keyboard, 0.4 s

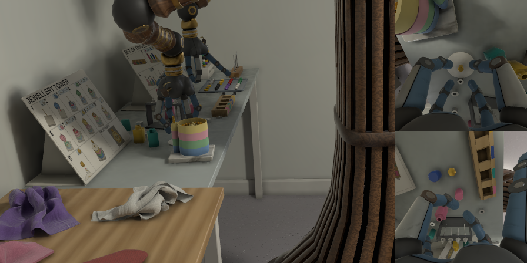R -51 436 2135, 1 100 -3, 30 -3 -95, 19, tips 0 -19 163, 144 0 159, 0 20 163, -146 0 157. L -107 509 1770, 0 100 -1, -88 0 -48, 60, tips 0 40 179, 40 0 179, 0 -40 179, -40 0 179. Base. Camera 566, -3 29 96, 100 9 0

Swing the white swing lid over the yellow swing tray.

R> d4 f54 w64 i1 q8 j1 L> d1 f1
